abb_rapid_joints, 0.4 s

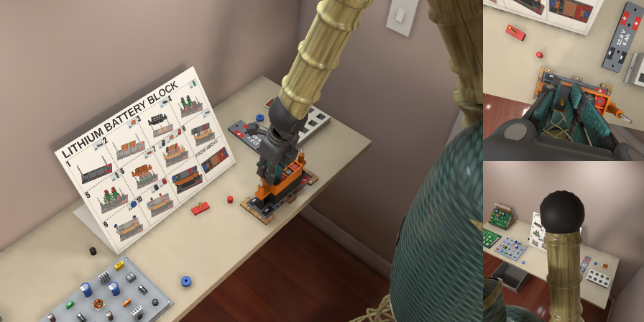R joints 153 -5 13 136 -41 -11 74, 538 -127 960, 17 -6 -98, -34 -94 0, 20. Torso joints 643. Camera 238 683 1964, 28 -60 -75, -91 -42 0
MoveAbsJ [153.3,-5.2,13.2,136.2,-41.3,-10.6,74.4], vmax, fine, tool0;
g_MoveTo 19.5;
Set_torso [643.5];

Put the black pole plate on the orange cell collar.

MoveAbsJ [153.1,-5.3,13.3,136.1,-41.3,-10.5,74.5], vmax, fine, tool0;
g_MoveTo 34.5;
